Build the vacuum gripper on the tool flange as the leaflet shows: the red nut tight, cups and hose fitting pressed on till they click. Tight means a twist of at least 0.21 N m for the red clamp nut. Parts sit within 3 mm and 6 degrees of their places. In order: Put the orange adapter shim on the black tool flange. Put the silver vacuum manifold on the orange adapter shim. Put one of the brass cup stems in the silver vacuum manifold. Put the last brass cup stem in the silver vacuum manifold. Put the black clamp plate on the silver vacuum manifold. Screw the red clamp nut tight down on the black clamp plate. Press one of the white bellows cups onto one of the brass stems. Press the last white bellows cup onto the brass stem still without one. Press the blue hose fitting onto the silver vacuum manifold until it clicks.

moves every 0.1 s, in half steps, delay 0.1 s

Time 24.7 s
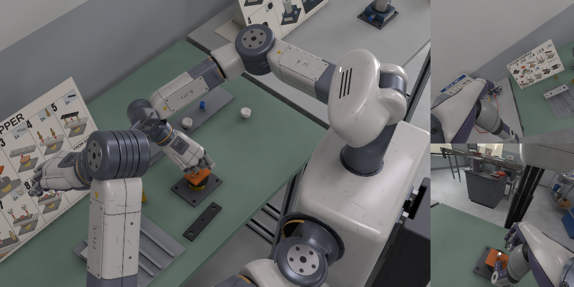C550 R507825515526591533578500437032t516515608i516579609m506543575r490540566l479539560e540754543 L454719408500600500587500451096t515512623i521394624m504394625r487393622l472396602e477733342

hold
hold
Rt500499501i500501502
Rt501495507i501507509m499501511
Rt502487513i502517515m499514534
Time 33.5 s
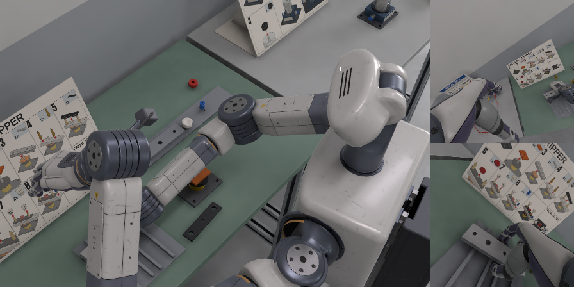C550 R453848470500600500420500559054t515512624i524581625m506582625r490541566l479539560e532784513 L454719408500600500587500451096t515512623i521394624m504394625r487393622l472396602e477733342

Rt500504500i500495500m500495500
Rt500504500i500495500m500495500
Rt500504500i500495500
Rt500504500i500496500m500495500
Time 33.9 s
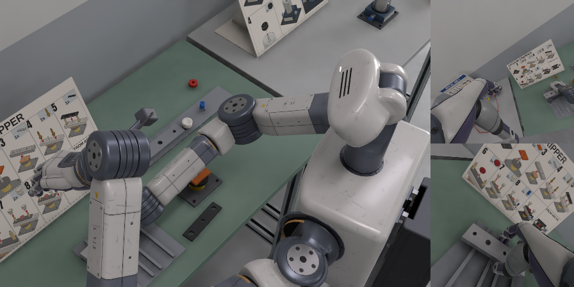C550 R453848470500600500420500559043t515517624i524575625m506576625r490541566l479539560e532784513 L454719408500600500587500451096t515512623i521394624m504394625r487393622l472396602e477733342

Rt500504500i500501500m500495500
Rt499500500i500499500m499500500
R502500499t500512498i499494499m500496499r500500499l500500499
Rt502524493i499487497m500489496r500500497l500500497
Rt503534489i498483496m500484494
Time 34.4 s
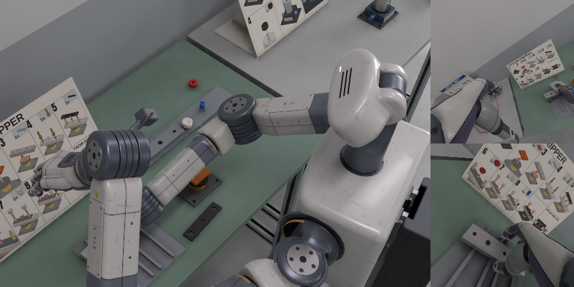C550 R453848470500600500420500559037t515521624i524573625m506573625r490541566l479539559e532784513 L454719408500600500587500451096t515512623i521394624m504394625r487393622l472396602e477733342

R500490500500498500500t503532489m499484494r500500497
R500468500500492500500t503532489i498482496m499483494r500500497l501500498
R505442504500480500500i498482495l501501498
R514424513500458500500r500500497l501501498
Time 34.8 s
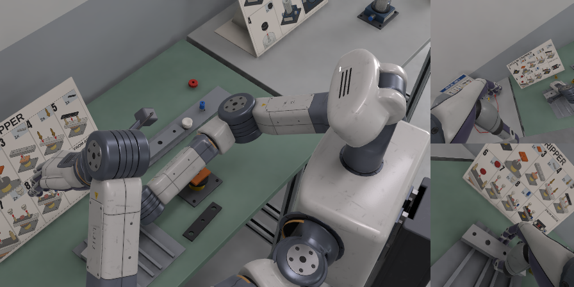C550 R453846470500600500418500558034t515523624i524572625m506572625r490540562l479539556e532783514 L454719408500600500587500451096t515512623i521394624m504394625r487393622l472396602e477733342

R526424525500440500500t503533488r500500497l500500498e526452594
R538434534500432500500e542452607
R547454539499430498500r499501497l500500498e550458600
R548468541499428498500e558462594
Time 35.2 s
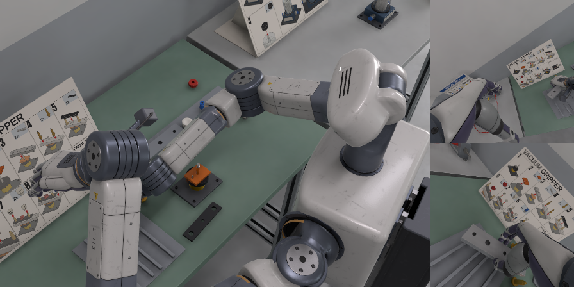C550 R456833473500600501405500531034t515523624i523571625m506572625r491540559l479540554e536774531 L454719408500600500587500451096t515512623i521394624m504394625r487393622l472396602e477733341

R545476540497428499500e558460582
R544482538497430499500r500501499l500501499e557460572
R546486537497430499500e551458559
R546486537499430498500
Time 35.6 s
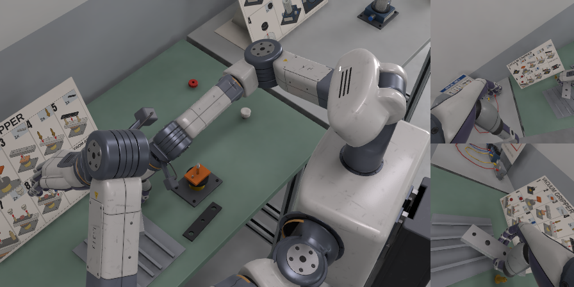C550 R467827482501600500403501475034t515523624i523571625m506572625r490541557l479540552e548767548 L454719408500600500587500451096t515512623i521394624m504394625r487393622l472396602e477733341

R543486539500430500500r500501499l500501499
R542486537498428501500
R541486535497428499500
R541486535497430499500
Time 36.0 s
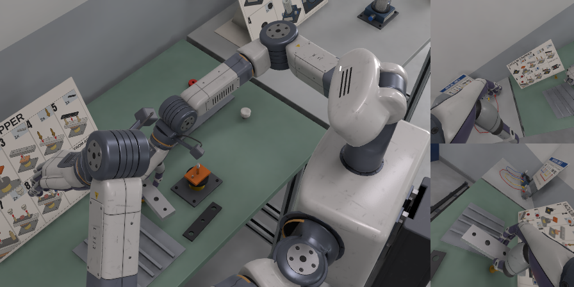C550 R476824490500600501426501432034t515523624i523571625m506572625r490542556l478542551e556760556 L454719408500600500587500451096t515512623i521394624m504394625r487393622l472396602e477733341

R541486535499430498500
R542488537499428498500
R542486537499428498500
R543488536499430498500
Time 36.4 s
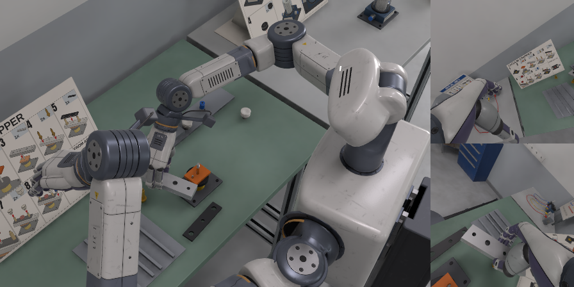C550 R485821497500600501468501405034t515523624i523571625m506572625r490542556l478542551e560762558 L454719408500600500587500451096t515512623i521394624m504394625r487393622l472396602e477733341

R546486537499428498500e495496498
R547486539499428498500e493488499
R549486542499430498500e493488499
R552488545499430498500e498490501
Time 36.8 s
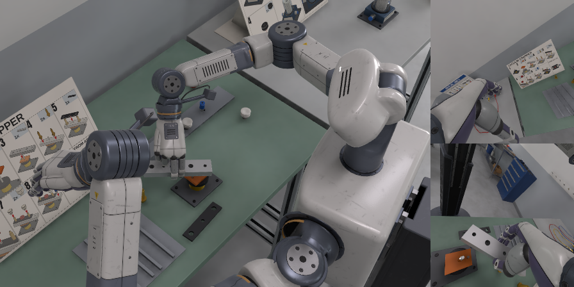C550 R494819505499600500517500401034t515523624i523571625m506572625r490542556l478542551e560761558 L454719408500600500587500451096t515512623i521394624m504394625r487393622l472396602e477733342

R554494549501430497500e501492502
R557506549501434497500e507494505
R548522541501444497500e506500504
R532536526501458497500
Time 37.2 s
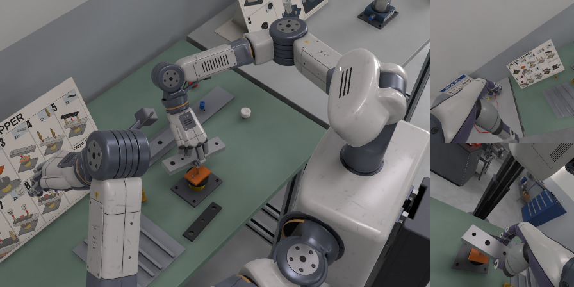C550 R505818514499600500560500420034t515523624i523571625m506572625r490542556l478542551e561760559 L454719408500600500587500451096t515512623i521394624m504394625r487393622l472396602e477733341

R514534511499476498500
R504520503500490500500
R500504500
R500498500502500499500
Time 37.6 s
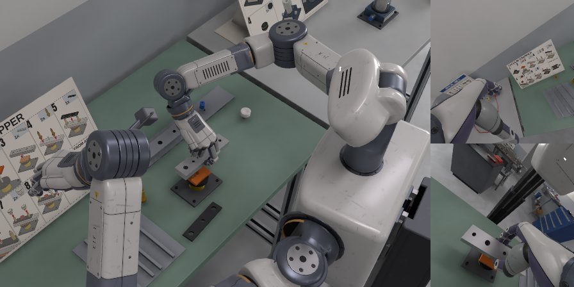C550 R509824517500600499575500434034t515523624i523571625m506572625r490542556l478542551e561762559 L454719408500600500587500451096t515512623i521394624m504394625r487393622l472396602e477733342

hold
R500498500
hold
R500498500504500495500
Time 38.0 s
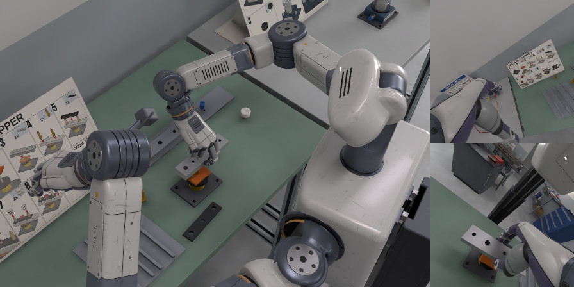C550 R509824517500600500575500434034t515523624i523571625m506572625r490542556l478542551e561762559 L454719408500600500587500451096t515512623i521394624m504394625r487393622l472396602e477733342

R500498500509498491500
R499500498
R499504498
R502514499
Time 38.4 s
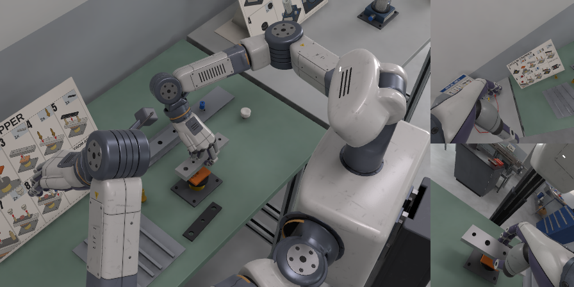C550 R509824517504600504576499435034t515523624i523571625m506572625r490542556l478542551e559761557 L454719408500600500587500451096t515512623i521394624m504394625r487393622l472396602e477733342

R502522499
R502528499
R500526500
R500516500
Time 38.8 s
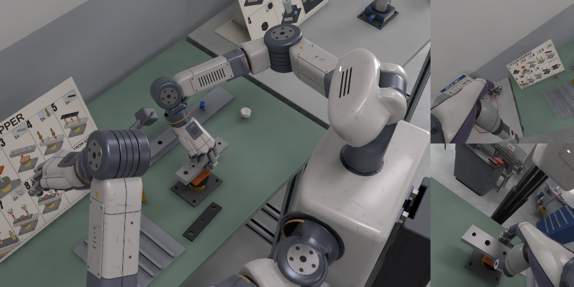C550 R509829517504600504576499435034t515523624i523571625m506572625r490542556l478542551e558764557 L454719408500600500587500451096t515512623i521394624m504394625r487393622l472396602e477733342

hold
hold
hold
R502504499500502500500
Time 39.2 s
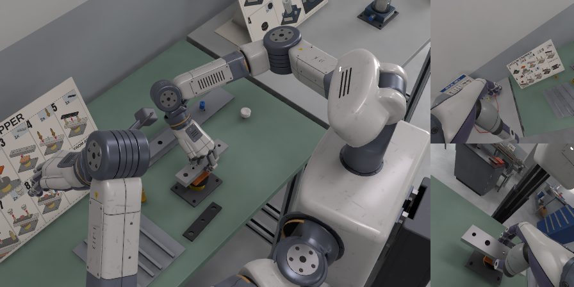C550 R509831517504600504576499435034t515523624i523571625m506572625r490542556l478542551e558765556 L454719408500600500587500451096t515512623i521394624m504394625r487393622l472396602e477733342

R501512497
R499518498500502500500
R500518500
R500518500
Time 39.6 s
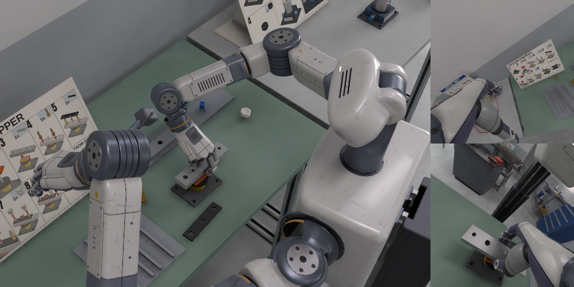C550 R509833517504600504575499434034t515523624i523571625m506572625r490542556l478542551e558766556 L454719408500600500587500451096t515512623i521394624m504394625r487393622l472396602e477733342

R500516500e496502497
R500510500e497498499
R500502500
hold
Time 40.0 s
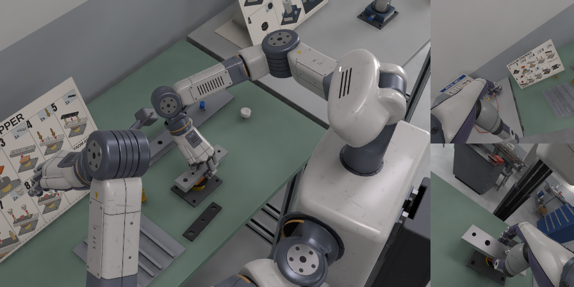C550 R509837517504600504575499434034t515523624i523571625m506572625r490542556l478542551e558767555 L454719408500600500587500451096t515512623i521394624m504394625r487393622l472396602e477733342

hold
R500500500t502517496i499491498m499491498
Rt501500500i500499500m500499500
Rt500498500i500502500m500502500
Rt500496500i500504500m500504500
Rt500491500i500509500m500509500r500499502l500499501
Rt500491500i500509500m500509500r500497503l500500503
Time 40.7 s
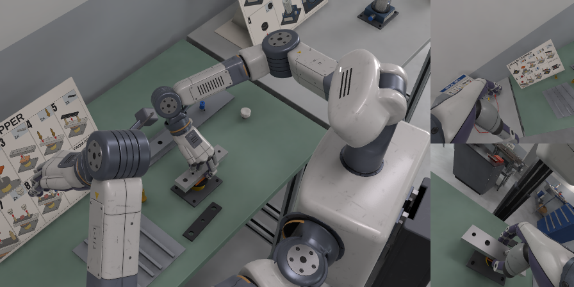C550 R509837517504600504575500434041t515519624i523575625m506575625r490542556l478542551e558767555 L454719408500600500587500451096t515512623i521394624m504394625r487393622l472396602e477733342

Rt500495500i500504500m500504500r500498506l500499504
Rr500499504l501498506
Rt500502500r500500503
Rm500499500r500500502l500499502
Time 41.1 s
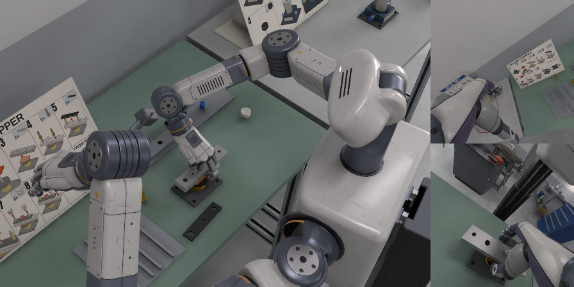C550 R509837517504600504575499434054t515512624i523581625m506581625r490540561l478541555e558767555 L454719408500600500587500451096t515512623i521394624m504394625r487393622l472396602e477733342

Rr500500502l500500502
Rr500500502
R500488500r500500502
R500464500r500500502
R500458500r500500502
